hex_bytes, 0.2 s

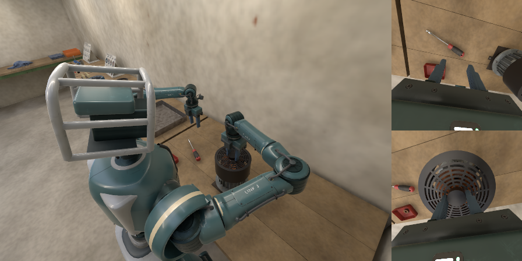R 118 631 598, -1 100 1, 64 1 -77, 41. L -62 612 860, 2 100 0, 64 -1 -77, 50. Base. Camera 869, -6 61 79, 100 10 0

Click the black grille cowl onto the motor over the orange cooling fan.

7FF7FF79A800800800B848008008008008008008AA800800800
